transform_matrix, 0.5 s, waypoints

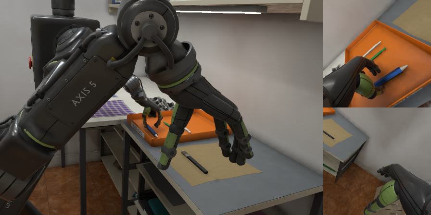R 156 -570 1119, 0 0 -100, 100 0 0, 96, tips 15 -12 123, 21 106 124, 4 106 125, -13 107 122, -28 104 102. L 423 233 838, -1 0 -100, -100 4 1, 36, tips 15 -21 125, 23 -73 126, 7 -72 125, -10 -40 66, -21 -39 59. Base. Camera -67 -891 1318, 41 86 -30, 91 -41 7
right matrix: 0.000 1.000 0.000 0.156 1.000 0.000 0.002 -0.570 0.002 0.000 -1.000 1.119; gripper: 0.096; thumb: 0.015 -0.012 0.123; index: 0.021 0.106 0.124; middle: 0.004 0.106 0.125; ring: -0.013 0.107 0.122; little: -0.028 0.104 0.102
left matrix: -0.035 -0.999 -0.006 0.423 -0.999 0.035 0.003 0.233 -0.003 0.006 -1.000 0.838; gripper: 0.036; thumb: 0.015 -0.021 0.125; index: 0.023 -0.073 0.126; middle: 0.007 -0.072 0.125; ring: -0.010 -0.040 0.066; little: -0.021 -0.039 0.059
base: 0.000 0.000 0.000

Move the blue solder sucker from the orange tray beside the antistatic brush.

left matrix: -0.035 -0.999 -0.006 0.425 -0.999 0.035 0.003 0.232 -0.003 0.006 -1.000 0.820; middle: 0.007 -0.073 0.125; ring: -0.009 -0.040 0.066
base: 0.000 -0.001 0.000
